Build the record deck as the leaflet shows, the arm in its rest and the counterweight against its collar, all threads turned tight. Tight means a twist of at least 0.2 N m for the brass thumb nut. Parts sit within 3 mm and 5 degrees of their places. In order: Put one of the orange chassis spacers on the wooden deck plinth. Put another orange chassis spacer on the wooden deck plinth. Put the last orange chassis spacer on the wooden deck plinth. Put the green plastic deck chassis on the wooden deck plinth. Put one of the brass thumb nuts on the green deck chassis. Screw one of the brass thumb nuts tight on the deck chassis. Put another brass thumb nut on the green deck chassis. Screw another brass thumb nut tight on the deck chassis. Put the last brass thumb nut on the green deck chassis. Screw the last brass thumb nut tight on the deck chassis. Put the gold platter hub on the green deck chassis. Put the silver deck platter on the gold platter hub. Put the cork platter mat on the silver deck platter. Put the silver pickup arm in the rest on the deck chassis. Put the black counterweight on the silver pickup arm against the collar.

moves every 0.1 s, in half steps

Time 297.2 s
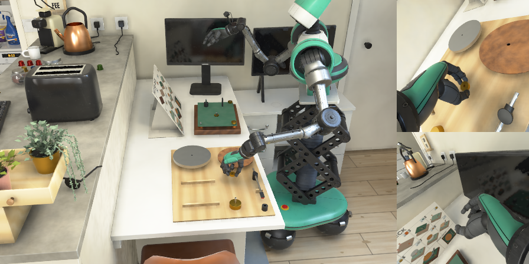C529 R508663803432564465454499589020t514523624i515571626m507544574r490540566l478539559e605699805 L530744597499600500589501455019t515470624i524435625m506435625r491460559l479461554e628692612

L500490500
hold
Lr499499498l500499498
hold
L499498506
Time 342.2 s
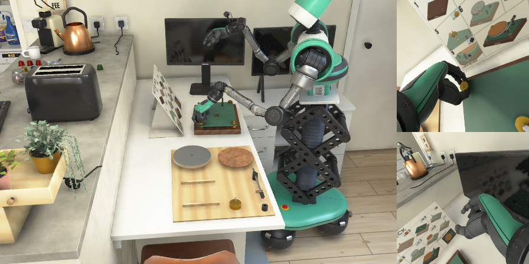C529 R508663803432564465454499589020t514523624i515571626m507544574r490540566l478539559e605699805 L497740708499600500597501523018t516468623i523436624m506436624r490460562l479461556e587709661

Lr500500497l500500498
Lt501476490i498512496m500513495l500500498
L500498500500504500500t501480493i498509497m500510496r500499497l500500498
L500500500500534500500t501481494i498508498m500509497l500499498
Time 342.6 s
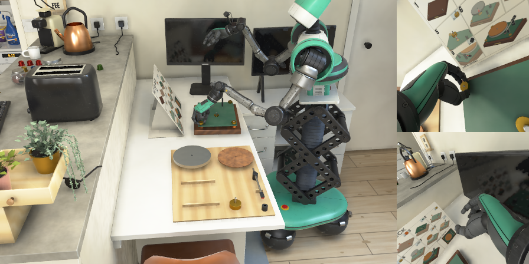C529 R508663803432564465454499589020t514523624i515571626m507544574r490540566l478539559e605699805 L497740708499600500598501522018t516469623i523436624m506436625r490460559l479460554e587709660

L500500500500568500500t501482494i499508498r500499498l500499498
L501500497500584500500t501480493m499510496r500499498
L501500497500588500500t501477492i499510497m499511496l500499499
L500500500503588501500t501475491i498511496m499513495r499499499
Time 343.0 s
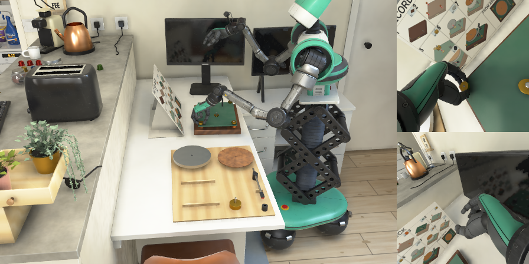C529 R508663803432564465454499589020t514523624i515571626m507544574r490540566l478539559e605699805 L497740708499600499595500467018t516469623i524436625m506436625r490459557l478459552e586706648

L499500498503588501500t502474490i498512496r499498499l500499499
L499500498502586499500
L499500498502586499500t502473489
L499500498502588499500
